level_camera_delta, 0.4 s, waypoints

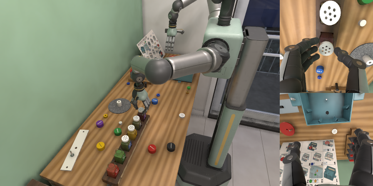R 231 589 1424, -1 100 0, -36 0 -93, 126, tips 0 -75 145, 23 74 147, 0 74 147, -23 74 147. L -32 740 824, 1 100 -1, -93 2 36, 39, tips 0 28 145, 23 -25 146, 0 -29 147, -23 -23 146. Base. Camera 859, -3 60 80, 100 5 0

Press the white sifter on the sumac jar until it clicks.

R500500500500500500500 L492485503500500500512t500507500i500493500m500496499r500492500 B500500500
